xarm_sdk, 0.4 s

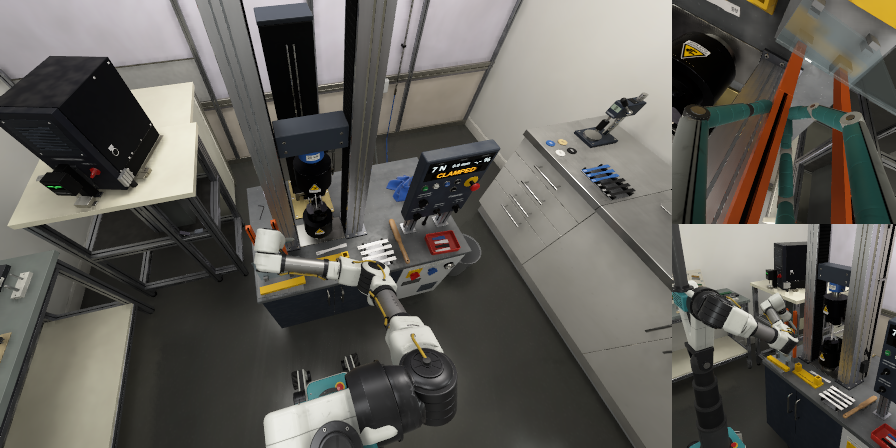R 659 71 227, 47 -3 -88, 7 100 0, 11, tips 0 -22 199, 5 5 198, -4 6 198. Base. Head -15 57. Camera 52 -22 1244, 52 -14 -84, -26 -97 0
arm.set_servo_cartesian([658.9, 70.8, 226.9, 179.8, 28.0, 175.7])
arm.set_gripper_position(53)
arm.move_thumb(0.0, -21.6, 198.8)
arm.move_index(4.7, 5.3, 197.8)
arm.move_middle(-3.9, 5.5, 197.6)
base.move(0.0, 0.0, 0.0)
head.move(-15.0, 56.9)

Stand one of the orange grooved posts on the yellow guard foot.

arm.set_servo_cartesian([658.4, 70.8, 270.8, 179.9, 28.0, 175.8])
arm.set_gripper_position(150)
arm.move_thumb(0.0, 10.4, 186.3)
arm.move_index(-21.4, -17.8, 180.7)
arm.move_middle(20.2, -19.6, 181.1)
base.move(0.1, 0.1, 0.0)
head.move(-15.1, 56.8)
